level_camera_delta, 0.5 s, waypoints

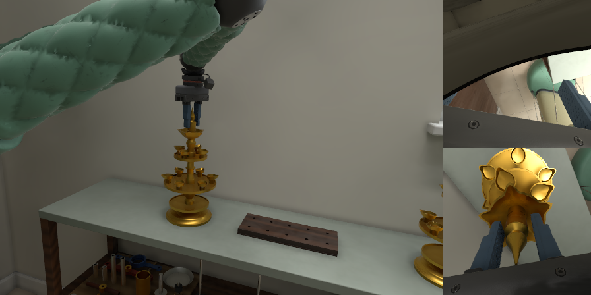R -88 169 980, 0 100 0, -60 0 -80, 35. L -598 69 1303, 0 100 0, 66 0 -75, 110. Base. Camera 500, 1 24 97, 100 -6 0

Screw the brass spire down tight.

R500501500500375501500 L500500500 B500500500
